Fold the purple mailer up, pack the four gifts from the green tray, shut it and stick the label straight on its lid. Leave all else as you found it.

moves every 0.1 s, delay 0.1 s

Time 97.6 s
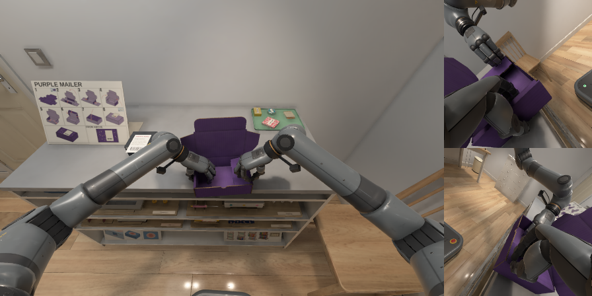C545 R521632340496600499400496499007t517532622i523545620m506566622r486558621e599594274 L474646351504600501400504506045t517485624i526424624m506424625r485423621e399597282

Rt501512496i500498499 L500512500
Rt502513496m500499500 L499514500
Rt502514496i500498499 L499516500t501495500
R497504501499500501500t502515495i500497499m500499500 L499517500i500498501
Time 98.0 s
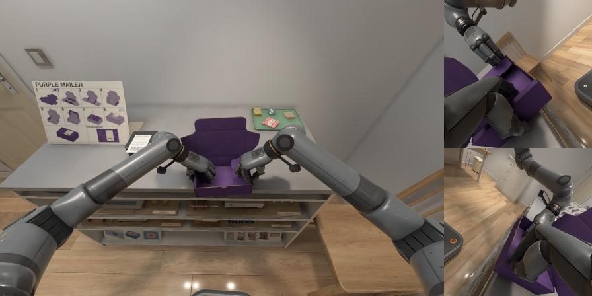C545 R521632340496600499400496499006t517531622i523544621m506564623r487555621e599594274 L475646351504600502400504506044t517485624i526424625m506424625r485423621e399597283

Rt502516495m500499500 Lt501494500
Rt503517494i500496498 Li500498500m500499500
Rt503518494i500496498 Lt501493499i500497500
Rt503519493i500495497m500499499
hold
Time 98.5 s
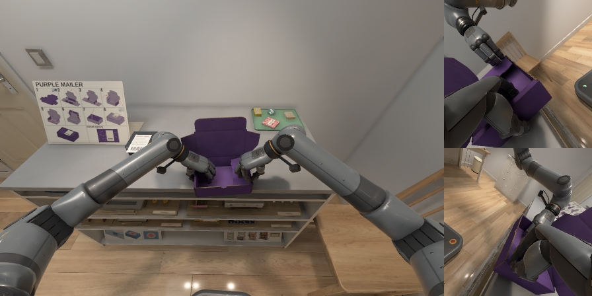C545 R521632340496600499400496500005t516532622i523543621m506563623r487555621e598594274 L475646351504600501400504506044t517485623i526424624m506424624r485423621e399597283

R498504504500499500500t502515495i500499499m500501500r500503500 Lt501493500
R498503507500497500500t501501500i501516504m500509502r499508500 L499518500t501492500
R499503510500497499500t500485502i503535505m500515503r498520500 Li500498501
R500503513500497499500t500480502i503535504m500515502r498523500 L500518500
